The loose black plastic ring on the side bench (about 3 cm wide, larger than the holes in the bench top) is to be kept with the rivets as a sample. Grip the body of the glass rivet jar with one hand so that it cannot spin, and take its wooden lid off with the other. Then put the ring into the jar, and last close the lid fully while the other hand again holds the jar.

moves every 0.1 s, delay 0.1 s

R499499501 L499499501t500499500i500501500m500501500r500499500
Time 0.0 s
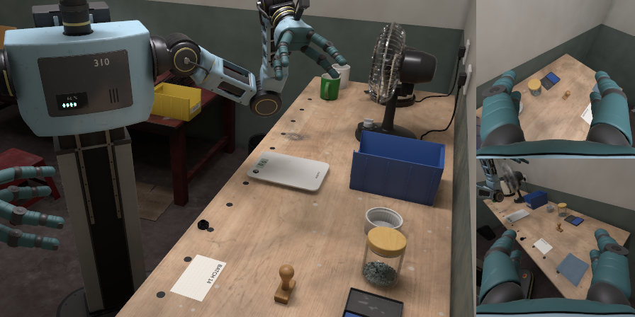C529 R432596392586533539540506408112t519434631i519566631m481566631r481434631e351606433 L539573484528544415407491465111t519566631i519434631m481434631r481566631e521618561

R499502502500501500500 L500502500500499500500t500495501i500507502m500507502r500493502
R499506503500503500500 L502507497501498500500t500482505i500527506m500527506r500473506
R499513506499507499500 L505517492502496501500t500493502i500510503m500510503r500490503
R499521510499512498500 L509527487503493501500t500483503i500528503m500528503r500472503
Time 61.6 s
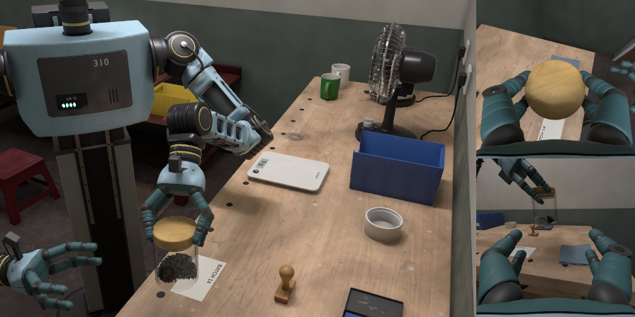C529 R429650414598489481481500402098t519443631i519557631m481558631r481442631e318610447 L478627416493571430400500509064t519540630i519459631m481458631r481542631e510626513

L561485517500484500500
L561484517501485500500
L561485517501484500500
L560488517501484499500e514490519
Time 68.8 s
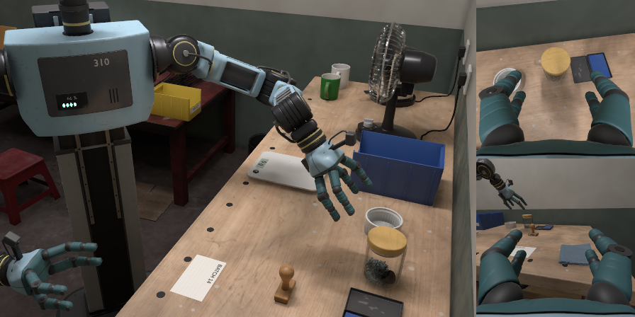C529 R428650414598490481481500402098t519443631i519557631m481558631r481442631e318610447 L563635456558573464448500415100t519559632i519442631m481442631r481558631e528610551

hold
hold
hold
hold
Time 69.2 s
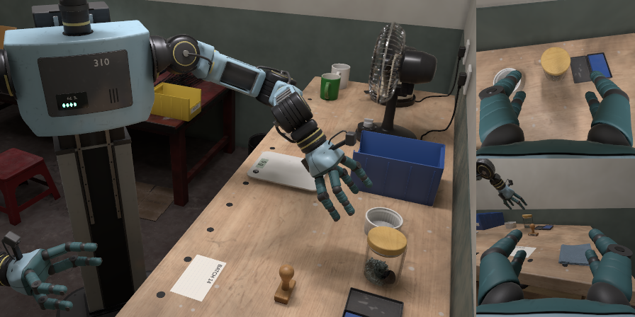C529 R428650414598490481481500402098t519443631i519557631m481558631r481442631e318610447 L563635456558573464448500415100t519559632i519442631m481442631r481558631e528610551

hold
hold
hold
hold
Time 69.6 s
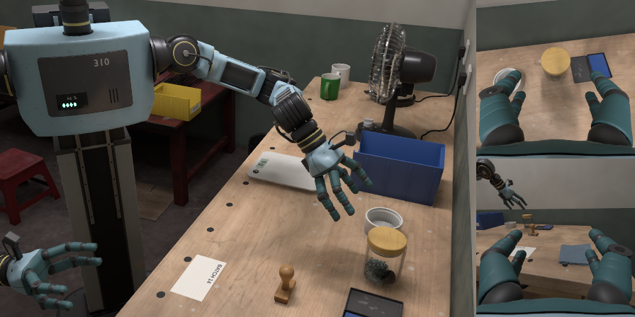C529 R428650414598490481481500402098t519443631i519557631m481558631r481442631e318610447 L563635456558573464448500415100t519559632i519442631m481442631r481558631e528610551

hold
hold
hold
hold
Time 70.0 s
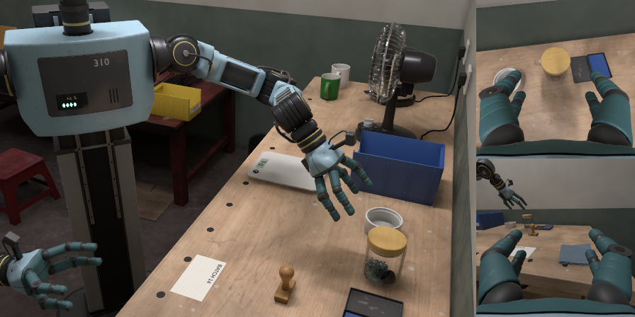C529 R428650414598490481481500402098t519443631i519557631m481558631r481442631e318610447 L563635456558573464448500415100t519559632i519442631m481442631r481558631e528610551

hold
hold
hold
hold
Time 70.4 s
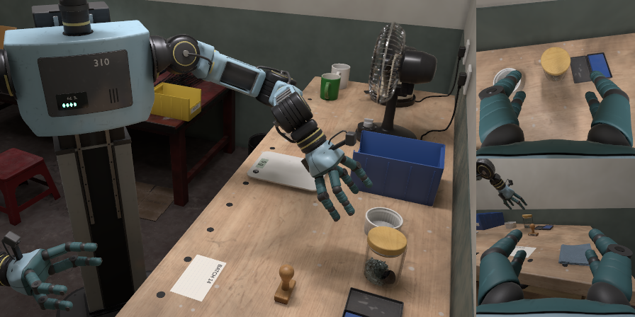C529 R428650414598490481481500402098t519443631i519557631m481558631r481442631e318610447 L563635456558573464448500415100t519559632i519442631m481442631r481558631e528610551

hold
hold
hold
L500502501499501499500t500501500i500498500m500498500r500502500
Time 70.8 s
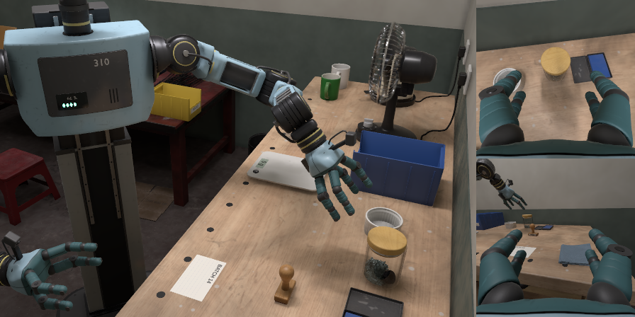C529 R428650414598490481481500402098t519443631i519557631m481558631r481442631e318610447 L563635456558573464448500415100t519559632i519442631m481442631r481558631e528610551

L502506502498503498500
L504513504496507496500
L507519505495510495500e499492524
L508525506494513493500
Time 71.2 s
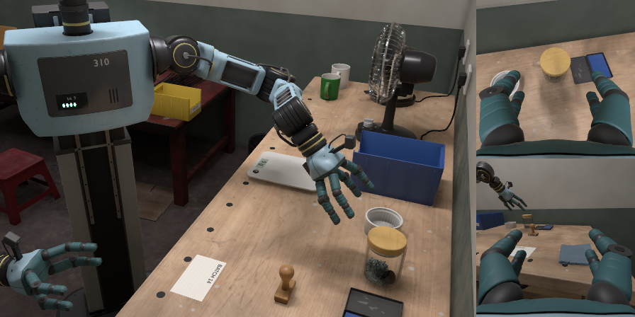C529 R428650414598489481481500402098t519443631i519557631m481558631r481442631e318610447 L564638456558570459443500418103t519560631i519440631m481440631r481560631e528609554

L509529507492514492500
L509531507491516492500
L509531507492516492500
L509529506493515492500
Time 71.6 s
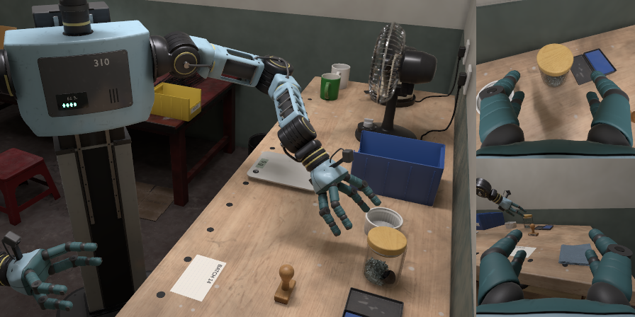C529 R428650414598490481481500402098t519443631i519557631m481558631r481442631e318610447 L568648458556560443429498429103t519560631i519440631m481440631r481560631e527604564

L507525506493513493500
L505519505495510495500e488519511
L503512504496506497500e490518506
L502506503498503498500e493513503
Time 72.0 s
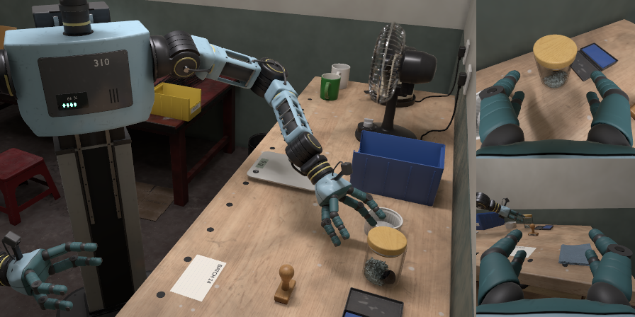C529 R428650414598490481481500402098t519443631i519557631m481558631r481442631e318610447 L570657460550551431419500441103t519560631i519440631m481440631r481560631e524608569

Le497506501
L499500501
hold
hold
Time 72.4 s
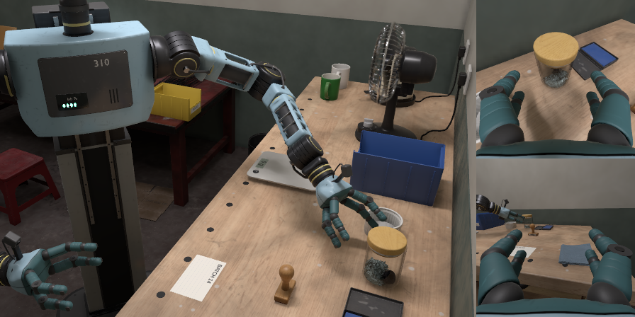C529 R428650414598490481481500402098t519443631i519557631m481558631r481442631e318610447 L571658460550550429418500443103t519560631i519440631m481440631r481560631e522611570

hold
hold
L500499501i500501500m500501500r500499500
L502501498498500499500t500497501i500506502m500507502r500494502e494513498
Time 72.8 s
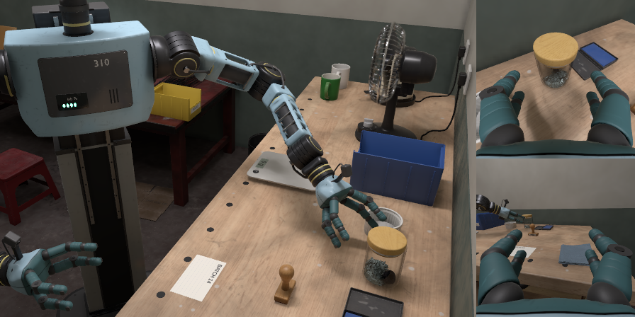C529 R428650414598490481481500402098t519443631i519557631m481558631r481442631e318610447 L571658460550550429418500443103t519560631i519440631m481440631r481560631e522611570

L504505494496500498500t500483502i500527503m500527503r500473503e486529494
L508511488493500495500t500495501i500509502m500509502r500491502e472552486
L512517482490500493500t500481501i500530500m500530500r500470500e463561475
L515520477489500492500t500507498i500489497m500489497r500511497e463557465
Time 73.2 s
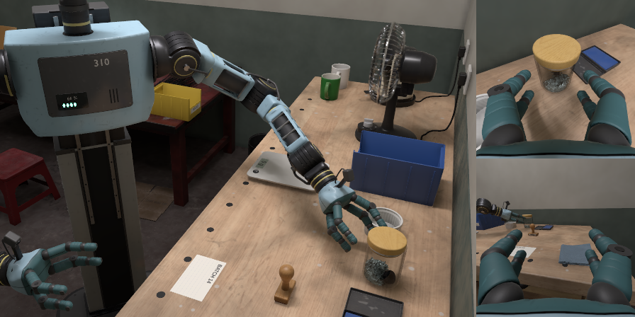C529 R428650414598490481481500402098t519443631i519557631m481558631r481442631e318610447 L573661457551544426418500443078t519550633i519455634m481455634r481545634e517620568

L515519475489500492500m500487497e471542460
L513515477491499493500
L510510482493499495500
L507505488495499497500
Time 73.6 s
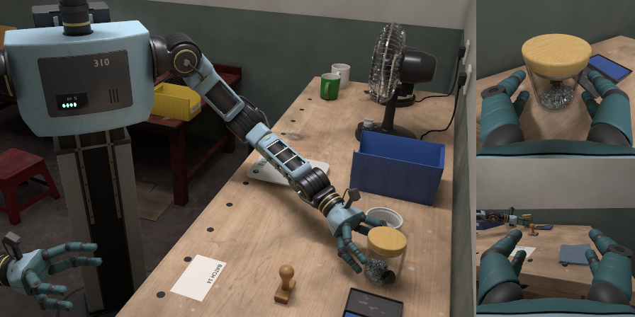C529 R428650414598490481481500402098t519443631i519557631m481558631r481442631e318610447 L579667448555530422418500443092t519555631i519446632m481446632r481553632e507636555

L505502493
hold
hold
hold
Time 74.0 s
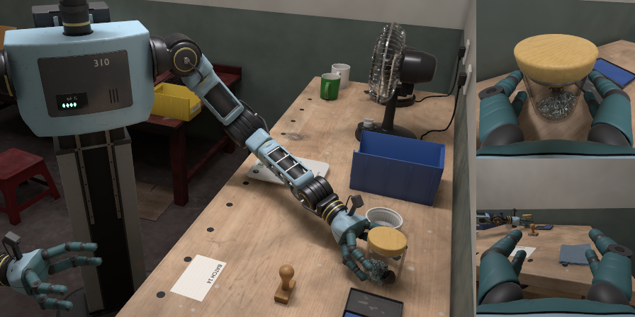C529 R428650414598490481481500402098t519443631i519557631m481558631r481442631e318610447 L581668445556526421418500442095t519556631i519444631m481444631r481556631e506638550

hold
hold
hold
L500500501
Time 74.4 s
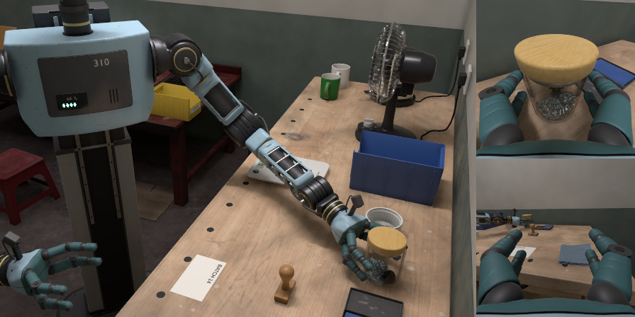C529 R428650414598490481481500402098t519443631i519557631m481558631r481442631e318610447 L581668445556526421419500442095t519556631i519444631m481444631r481556631e506638550

hold
hold
hold
hold
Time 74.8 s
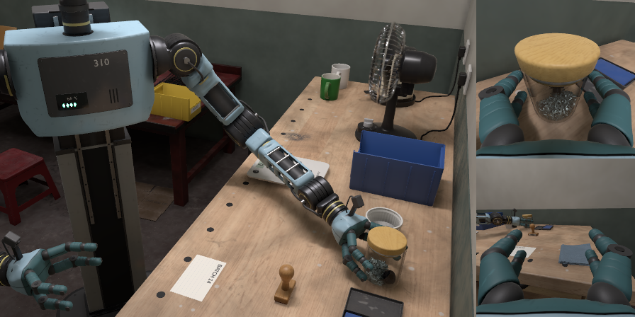C529 R428650414598490481481500402098t519443631i519557631m481558631r481442631e318610447 L581668445556526421419500442095t519556631i519444631m481444631r481556631e506638550

Rt500501500i500499500r500501500 Lt500499500i500501500m500501500r500499500
Rt500504501i500495501m500495501r500505501 Lt500496500i500505500m500505500r500495500
Rt500511501i500483502m500483502r500517502
Rt500505501i500493501m500493501r500507501 Lt500496500i500505500m500505500r500495500
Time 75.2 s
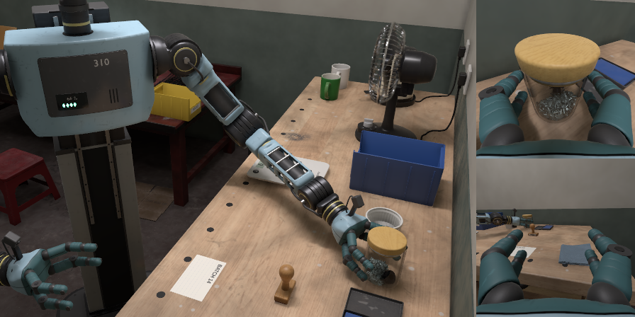C529 R428650414598490481481500402093t519445631i519555632m481556632r481444631e318610447 L581668445556526421419500442091t519554631i519446631m481446631r481554631e506638550

Rt500511501i500483501m500483501r500517501 Lt500496500i500505500m500505500r500495500
Rt500494499i500508498m500507498r500493498 Lt500496500i500505500m500505500r500495500
Lt500496500i500505500m500505500r500495500
Lt500496500i500505500m500505500r500495500
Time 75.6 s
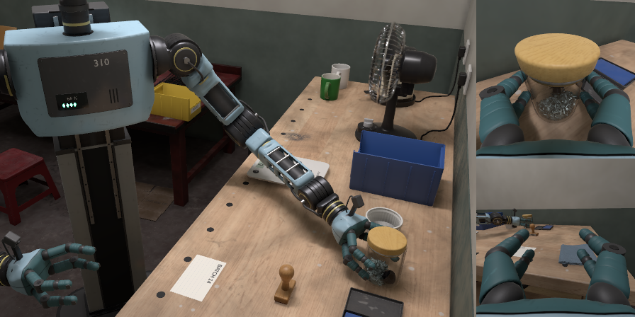C529 R428650414598490481481500402078t519451632i519546633m481546633r481454632e318610447 L581668445556526421419500442081t519549631i519452631m481452631r481548631e506638550

Rr500494499 Lt500496500i500505500m500505500r500495500
Lt500496500i500499500m500501500r500495500
Lt500499500i500499500r500501500
Lt500485499i500525498m500525498r500476498
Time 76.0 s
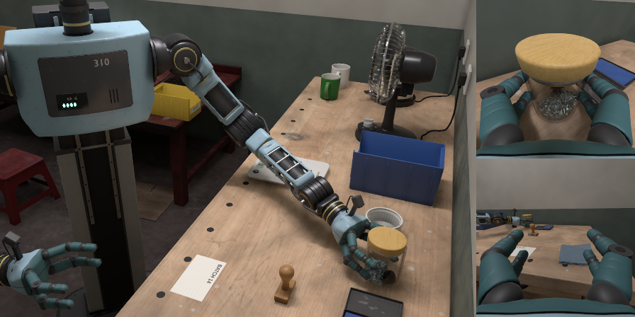C529 R428650414598490481481500402093t519445631i519554631m481554631r481446631e318610447 L581668445556526421419500442076t519546631i519453631m481453631r481545631e507638550

Lt500470495i500548488m500547489r500455489
Lt500460490i500560477m500560477r500442477
Lr500442477
R501498502501500500500 L499497501e498502499
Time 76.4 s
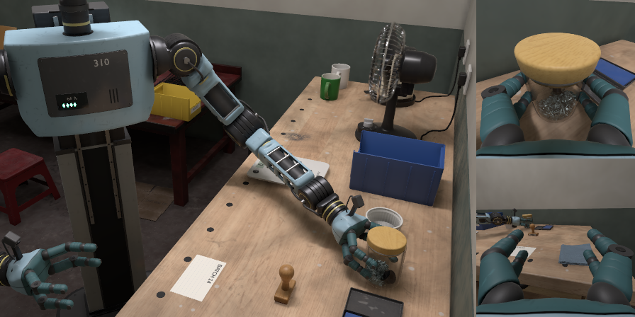C529 R428650414598490481481500402093t519445631i519554631m481554631r481445631e318610447 L581668445556526421419500442070t519543631i519456631m481456631r481543631e507638550

R503496503503501501500 L498493501e497502500
R509493506506503502500 L494485501499501499500e495504503
R514489509510505503500 L489475500499502497500e492505505
R519485513515506504500 L480466500499505495500e489507509
